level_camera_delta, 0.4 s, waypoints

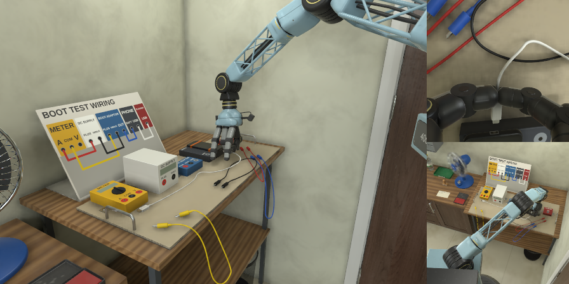R 76 414 1112, 5 97 -23, -53 -17 -83, 0, tips 0 -12 157, 30 94 177, 0 8 160, -30 95 177. Base. Camera 452, 0 32 95, 100 0 0

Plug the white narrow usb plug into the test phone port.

R500498502500500502500t500514491i500500500m500478485r500500500 B500500500
